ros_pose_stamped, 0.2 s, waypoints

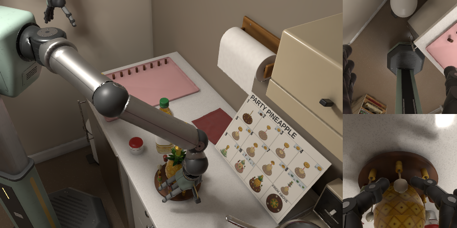R 8 -748 71, 22 21 -95, -68 73 1, 29, tips 0 -24 144, 23 86 141, 0 23 146, -23 87 141. L 570 125 309, 0 0 -100, 0 -100 0, 126, tips 0 76 145, 23 -74 147, 0 -74 147, -23 -74 147. Base. Camera -685 -962 1113, 68 26 -68, 36 -93 0
right_pose: {position: {x: 0.0076, y: -0.7482, z: 0.0713}, orientation: {x: -0.360, y: 0.920, z: 0.060, w: 0.142}}
right_gripper: {position: 0.0292}
right_thumb: {thumb_x: 0.0000, thumb_y: -0.0243, thumb_z: 0.1443}
right_index: {index_x: 0.0230, index_y: 0.0863, index_z: 0.1408}
right_middle: {middle_x: 0.0000, middle_y: 0.0226, middle_z: 0.1459}
right_ring: {ring_x: -0.0230, ring_y: 0.0868, ring_z: 0.1407}
left_pose: {position: {x: 0.5698, y: 0.1246, z: 0.3087}, orientation: {x: -1.000, y: 0.000, z: 0.001, w: 0.001}}
left_gripper: {position: 0.1261}
left_thumb: {thumb_x: 0.0000, thumb_y: 0.0757, thumb_z: 0.1449}
left_index: {index_x: 0.0230, index_y: -0.0741, index_z: 0.1465}
left_middle: {middle_x: 0.0000, middle_y: -0.0741, middle_z: 0.1465}
left_ring: {ring_x: -0.0230, ring_y: -0.0741, ring_z: 0.1465}
base: {forward: 0.0000, left: 0.0000, turn_left: 0.000}

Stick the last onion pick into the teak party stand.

right_pose: {position: {x: 0.0073, y: -0.7484, z: 0.0714}, orientation: {x: -0.360, y: 0.920, z: 0.060, w: 0.142}}
right_gripper: {position: 0.0334}
right_thumb: {thumb_x: 0.0000, thumb_y: -0.0265, thumb_z: 0.1453}
right_index: {index_x: 0.0230, index_y: 0.0997, index_z: 0.1314}
right_middle: {middle_x: 0.0000, middle_y: 0.0246, middle_z: 0.1470}
right_ring: {ring_x: -0.0230, ring_y: 0.0993, ring_z: 0.1317}
left_pose: {position: {x: 0.5698, y: 0.1243, z: 0.3087}, orientation: {x: -1.000, y: 0.000, z: 0.001, w: 0.000}}
